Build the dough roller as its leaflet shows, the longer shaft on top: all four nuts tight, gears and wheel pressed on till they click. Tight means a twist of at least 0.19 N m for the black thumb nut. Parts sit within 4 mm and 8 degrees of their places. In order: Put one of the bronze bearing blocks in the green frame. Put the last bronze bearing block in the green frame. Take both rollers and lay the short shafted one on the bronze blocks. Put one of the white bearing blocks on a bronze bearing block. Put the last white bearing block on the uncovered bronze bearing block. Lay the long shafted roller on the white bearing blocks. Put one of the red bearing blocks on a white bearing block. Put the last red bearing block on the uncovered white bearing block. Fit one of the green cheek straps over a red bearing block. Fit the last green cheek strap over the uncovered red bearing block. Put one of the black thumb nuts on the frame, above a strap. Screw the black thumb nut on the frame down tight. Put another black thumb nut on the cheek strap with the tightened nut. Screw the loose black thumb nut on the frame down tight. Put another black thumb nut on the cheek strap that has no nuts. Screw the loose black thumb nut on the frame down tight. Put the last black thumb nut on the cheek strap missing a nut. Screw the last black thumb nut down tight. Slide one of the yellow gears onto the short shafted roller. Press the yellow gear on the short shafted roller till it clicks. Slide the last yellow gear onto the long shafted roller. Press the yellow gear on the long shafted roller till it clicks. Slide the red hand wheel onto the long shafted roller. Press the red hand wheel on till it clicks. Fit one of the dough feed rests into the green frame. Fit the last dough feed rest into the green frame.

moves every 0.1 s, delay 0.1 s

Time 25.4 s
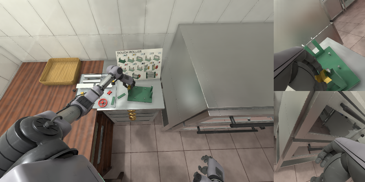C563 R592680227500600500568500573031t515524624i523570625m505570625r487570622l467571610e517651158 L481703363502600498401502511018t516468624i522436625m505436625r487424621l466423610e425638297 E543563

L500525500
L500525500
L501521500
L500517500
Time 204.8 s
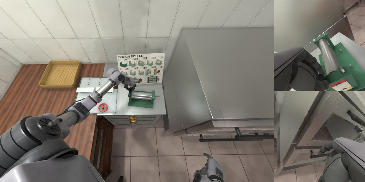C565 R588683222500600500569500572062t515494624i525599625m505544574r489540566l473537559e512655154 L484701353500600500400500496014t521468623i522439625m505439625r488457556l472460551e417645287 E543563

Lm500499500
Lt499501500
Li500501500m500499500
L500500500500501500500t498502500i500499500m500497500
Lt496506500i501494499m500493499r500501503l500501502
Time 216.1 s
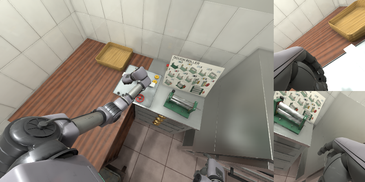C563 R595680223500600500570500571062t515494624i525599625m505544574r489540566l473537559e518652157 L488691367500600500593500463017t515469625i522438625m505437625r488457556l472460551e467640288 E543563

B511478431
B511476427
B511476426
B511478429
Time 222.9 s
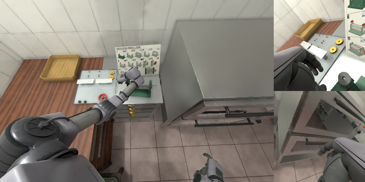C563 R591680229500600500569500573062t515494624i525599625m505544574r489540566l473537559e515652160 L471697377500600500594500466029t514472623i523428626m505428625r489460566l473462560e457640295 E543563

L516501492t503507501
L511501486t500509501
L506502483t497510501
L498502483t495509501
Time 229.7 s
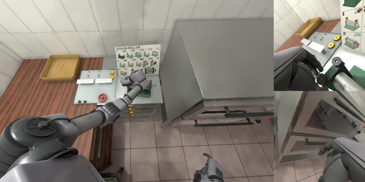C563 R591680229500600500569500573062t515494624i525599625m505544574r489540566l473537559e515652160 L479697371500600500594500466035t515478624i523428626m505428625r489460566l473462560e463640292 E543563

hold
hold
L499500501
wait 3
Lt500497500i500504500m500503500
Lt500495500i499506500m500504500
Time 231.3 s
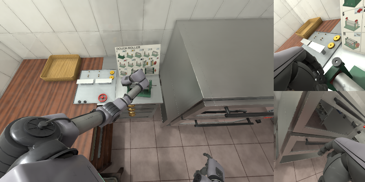C563 R591680229500600500569500573062t515494624i525599625m505544574r489540566l473537559e515652160 L479697372500600500594500466022t515473625i522436625m505437625r489460566l473462560e463640292 E543563

Lt501486497i499506499m500505498r500500499l500500499
Lt502477493i499511497m500509495r500500497l500500497
hold
L500500500t503477492i499511496m500511495r500500497
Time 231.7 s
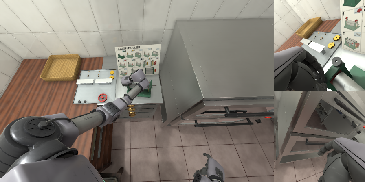C563 R591680229500600500569500573062t515494624i525599625m505544574r489540566l473537559e515652160 L479698372500600500594500466018t514470624i522437625m505438625r489460564l473462558e463640292 E543563

Lt504473489i499514495m500512494r500500497l500500498
Lt504471488i499515495m500514494l500500498
Lt504469487i499516494m500515493r500500497l500500498
Lt505469487i499517494r500499497l500500498
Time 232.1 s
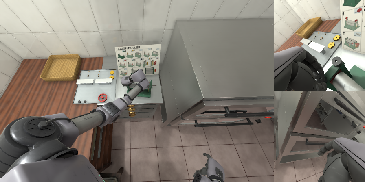C563 R591680229500600500569500573062t515494624i525599625m505544574r489540566l473537559e515652160 L479698371500600500594500466017t514469624i522437625m505439624r489460561l473462555e463640292 E543563

Lt505468487l500499498
Lt505467486i499518494m500516493r500499498l500499498
Lt505466485i499518493r500499498l500499498
Lt506466484m500516492l500499498
L500500500500510500500t506465484i498519493r500499499
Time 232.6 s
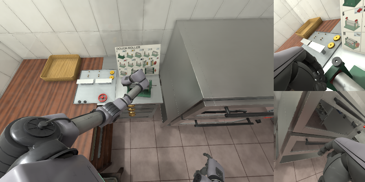C563 R591680229500600500569500573062t515494624i525599625m505544574r489540566l473537559e515652160 L479698371500600500594500466016t514469624i522438625m505439625r488458557l473461552e463640292 E543563

L500500500500526500500t506464483i498519492m500517491r500499499l500499499
L500500500500537500500t506462482i498521492m500518491
L501500500500541500500t506462481i498521491
L501500500500539500500t506460479i498522490m500519490
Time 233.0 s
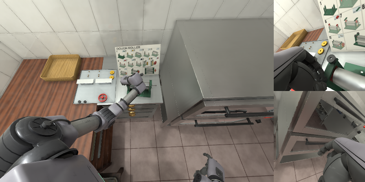C563 R591680229500600500569500573062t515494624i525599625m505544574r489540566l473537559e515652160 L479698371500600500573500431016t515469624i522437625m505440625r488457556l472460551e456645285 E543563

L501500500500538499500
L501500500500535499500
L501500499500533499500
L501500499500524500500
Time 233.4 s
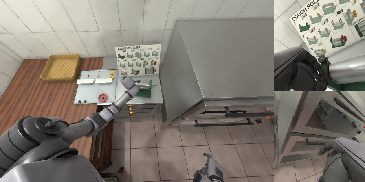C563 R591680229500600500569500573062t515494624i525599625m505544574r489540566l473537559e516652160 L479698371500600500526500403016t514469624i522437625m505439625r488457556l472460551e443649278 E543563

L501500500500511500500
hold
L501500500500500499500
hold
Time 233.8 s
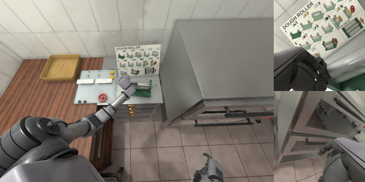C563 R591680229500600500569500573062t515494624i525599625m505544574r489540566l473537559e516652160 L479698371500600500510500400016t514469624i522437625m505439625r488457556l472460551e438650277 E543563

hold
L501500499500521500500
L501500499500539500500
L501500499500528500500
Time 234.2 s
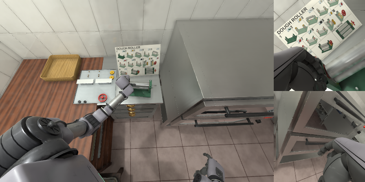C563 R591680229500600500569500573062t515494624i525599625m505544574r489540566l473537559e515652160 L479698371500600500489500401016t514468624i522437625m505439625r488457556l472460551e434650277 E543563

hold
L502500499499502499500
hold
hold
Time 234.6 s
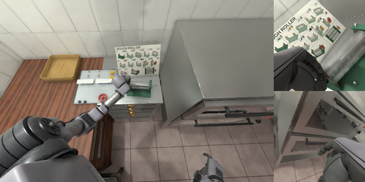C563 R591680229500600500569500573062t515494624i525599625m505544574r489540566l473537559e516652160 L479698371500600500472500404016t515468624i522437625m505439625r488457556l472460551e428649279 E543563

L501500499500521500500
L501500499500538500500
L501500499500529500500
hold
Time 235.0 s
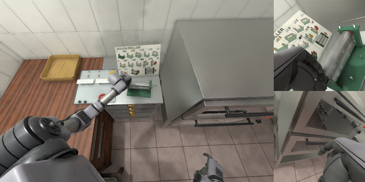C563 R591680229500600500569500573062t515494624i525599625m505544574r489540566l473537559e516652160 L479698371500600501442501419016t515469624i522437625m505440625r488457556l472460551e422647282 E543563

L502500498499502500500
hold
hold
L501500498499521500500
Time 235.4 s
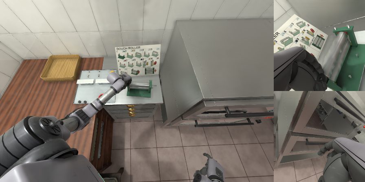C563 R591680229500600500569500573062t515494624i525599625m505544574r489540566l473537559e516652160 L479698371500600501438500421016t515469624i522437625m505440625r488457556l472460551e421646283 E543563

L501500498499539500500
L501500498499530499500
L502499498499511499500t505461480i498524490m500518491
hold
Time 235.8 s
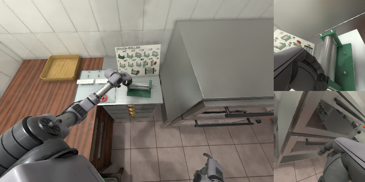C563 R592680226500600500568500573062t515494624i525599625m505544574r489540566l473537559e517652157 L479698367500600500414500449016t517469624i522437625m505440624r488457556l472460551e417642286 E543563

L502500497
L502500497499504500500
L501500497499521500500
L501500497499537500500
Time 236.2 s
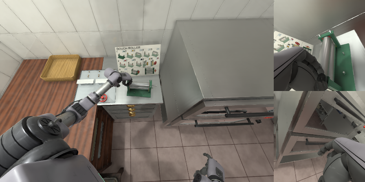C563 R591680229500600500569500573062t515494624i525599625m505544574r489540566l473537559e516652160 L479698371500600500410500455016t517469624i522437625m505440625r488457556l472460551e416641291 E543563

L501500497499529500500
L501500496499512500500t501461480m500516492
hold
L501500496499501500500
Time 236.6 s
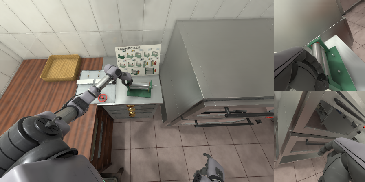C563 R592680226500600500568500573062t515494624i525599625m505544574r489540566l473537559e517652157 L479698368500600501401500485015t520469624i522436625m505442625r488457556l472460551e419638294 E543563

Lt498461480i498525489
hold
L501500496499504500500
L500500496499522501500
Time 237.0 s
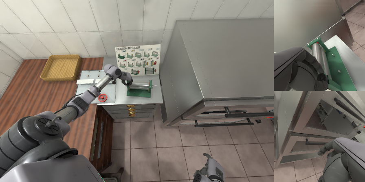C563 R591680229500600500569500573062t515494624i525599625m505544574r489540566l473537559e515652160 L479698372501600501401501487015t518469624i522437625m505441625r488457556l472460551e419638299 E543563

L500500496499537501500
L500500496499530500500
hold
Lt498461480
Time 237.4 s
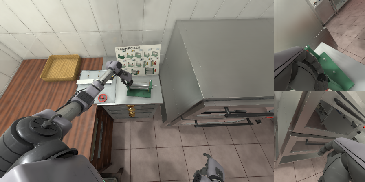C563 R592680226500600500568500573062t515494624i525599625m505544574r489540566l473537559e517652157 L479698368501600501402501521015t519469624i522436625m505442625r488457556l472460551e427634302 E543563

hold
L500500496499505501500
L499501496499523501500
L499501497499538501500
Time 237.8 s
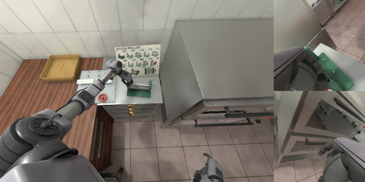C563 R591680229500600500569500573062t515494624i525599625m505544574r489540566l473537559e515652160 L479698372501600502404500529015t518468624i522436625m505441625r488457556l472460551e427634307 E543563

L499500496498529501500t496461480
L499500495498513501500
hold
hold
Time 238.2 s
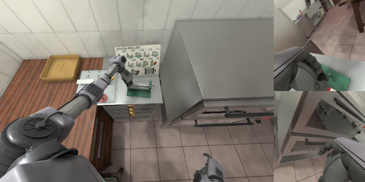C563 R591680229500600500569500573062t515494624i525599625m505544574r489540566l473537559e515652160 L479698372501600501419501558015t519469624i522436625m505442625r488457556l472460551e440628314 E543563

Lt497470487i499519493m500510494
Lt497489497i500507498m500504498
Lt500501500i500499500m500499500
hold
Lt499500500i500499500m500498500
Lt498500500i500499500
Lt498501499i500497500m500495500
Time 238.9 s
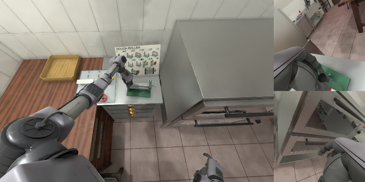C563 R591680229500600500569500573062t515494624i525599625m505544574r489540566l473537559e515652160 L479698372501600501419501559019t521472624i522435625m505442625r488457556l472460551e440628314 E543563

Lt497505499i501494500m500489500r500501503l500501502
Lt496506500i501493500m500486500r500501505l501502505
L498500500500500501500t496505500i500496500m500490500r500501505l501502506
Lt498502500i500499500m500497500r500501506l500501505
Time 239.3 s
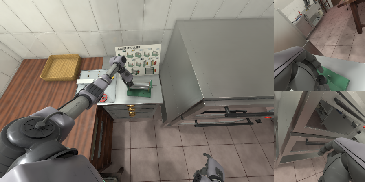C563 R591680229500600500569500573062t515494624i525599625m505544574r489540566l473537559e515652160 L479698371501600500419501559031t518476624i523429625m505432625r488458558l473461553e440628314 E543563

Lt499499500i500502500r500501505l500500504
L500499499500499500500r500501504
L500495500500494500500
L499492500500488501500r500501501
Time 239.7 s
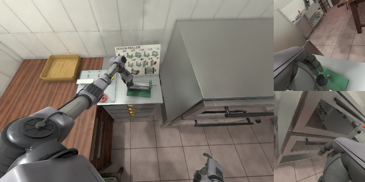C563 R591680229500600500569500573062t515494624i525599625m505544574r489540566l473537559e515652160 L479697371500600500419500559034t515477624i523429625m505429625r489459565l473462559e439628314 E543563

L500487500500480500500
L501485500500472500500r500500501
L499488499500467500500
L498492498500465499500
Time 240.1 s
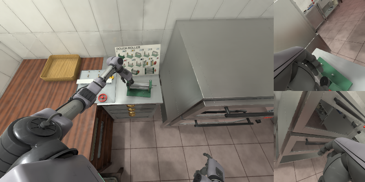C563 R591680229500600500569500573062t515494624i525599625m505544574r489540566l473537559e515652160 L479692371499600500406499533033t515477624i523430625m505429625r489460566l473462559e427633308 E543563

L498496497500465499500
L497499498500465499500
L497501498500465499500
L496501497500464499500
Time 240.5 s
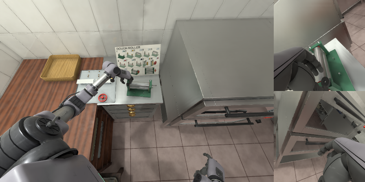C563 R591680229500600500569500573062t515494624i525599625m505544574r489540566l473537559e516652160 L478690370499600500402499482033t515477624i523430625m505429625r489460566l473462559e413636299 E543563

L497501497500464500500
L497500497500465500500
L497500498500465500500
L496501498500464500500
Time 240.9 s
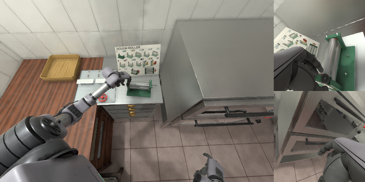C563 R591680229500600500569500573062t515494624i525599625m505544574r489540566l473537559e515652160 L476690369500600500425500434033t515477624i523430625m505429625r489460566l473462559e411642288 E543563

L496502497500464501500
L496502497500464501500
L496501498500464501500
L497501498500464501500
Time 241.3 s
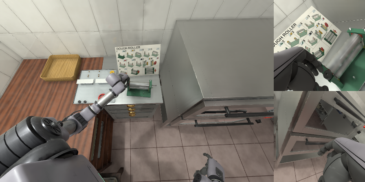C563 R591680229500600500569500573062t515494624i525599625m505544574r489540566l473537559e515652160 L474690368501600500468500405033t515477624i523430625m505429625r489460566l473462559e419648278 E543563

L497501498500465501500
L497501497499464501500
L496501497499464501500
L497501498499464501500
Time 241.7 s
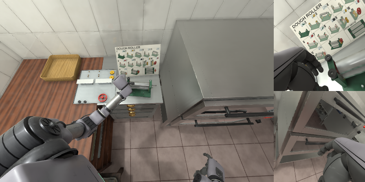C563 R591680229500600500569500573062t515494624i525599625m505544574r489540566l473537559e515652160 L473690367501600500521500402033t515477624i523430625m505429625r489460566l473462559e432650275 E543563

L497502498499466501500
L497501498499469501500
L498501498499476501500
L499500499500484501500
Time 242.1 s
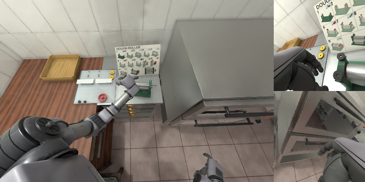C563 R591680229500600500569500573062t515494624i525599625m505544574r489540566l473537559e515652160 L471691366501600500566500425033t515477624i523430625m505429625r489460566l473462559e444650278 E543563

L499500499500491501500
hold
hold
B500500501
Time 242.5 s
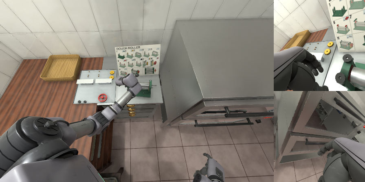C563 R591680229500600500569500573062t515494624i525599625m505544574r489540566l473537559e515652160 L471691366500600501577501436033t515477624i523430625m505429625r489460566l473462559e447649280 E543563

B499502508
B496506520
B493511535
B491515548
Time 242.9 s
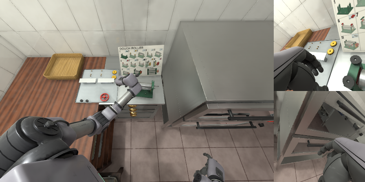C563 R590684230500600500568500573062t515494624i525599625m505544574r489540566l473537559e514656160 L470695366500600500577500436033t515477624i523430625m505429625r489460566l473462559e447653280 E543563

B489517559
B488519567
B486520573
B486521574
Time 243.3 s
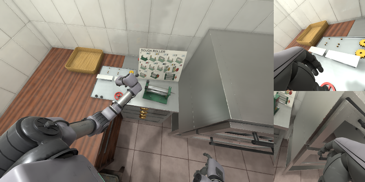C563 R591678232500600500566500575062t515494624i525599625m505544574r489540566l473537559e518651159 L465690364500600500579500439033t515477624i523430625m505429625r489460566l473462559e448647278 E543563

B486521572
B488519567
B489516559
B491514550
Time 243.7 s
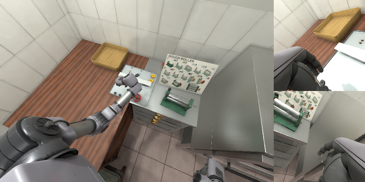C563 R590680229500600500567500574062t515494624i525599625m505544574r489540566l473537559e516652158 L467691363500600500578500437033t515477624i523430625m505429625r489460566l473462559e448649277 E543563

L500500500500500500500 B493511537
B496506522
hold
hold
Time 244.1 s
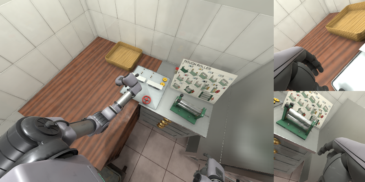C563 R591682222500600500568500573062t515494624i525599625m505544574r489540566l473537559e516655152 L469693357500600500577500436033t515477624i523430625m505429625r489460566l473462559e446651271 E543563

hold
hold
L500502500
L500510500
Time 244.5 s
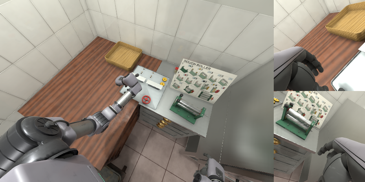C563 R591682221500600500568500573062t515494624i525599625m505544574r489540566l473537559e516655152 L470693357500600500577500436033t515477624i523430625m505429625r489460566l473462559e446651271 E543563

L500521500
L500538500
L500552500
L500556499
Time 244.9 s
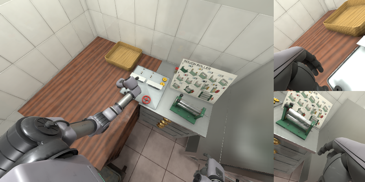C563 R591682221500600500568500573062t515494624i525599625m505544574r489540566l473537559e516655152 L470706357500600500577500436033t515477624i523430625m505429625r489460566l473462559e447651271 E543563

L499555499
L499545500
L500533500
L501519500
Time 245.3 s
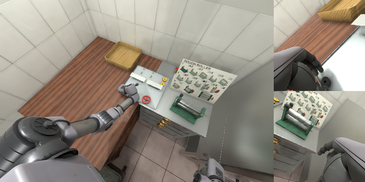C563 R591682221500600500568500573062t515494624i525599625m505544574r489540566l473537559e516654152 L470727357500600500577500436033t515477624i523430625m505429625r489460566l473462559e452650273 E543563

L500510500
L500504500
hold
hold
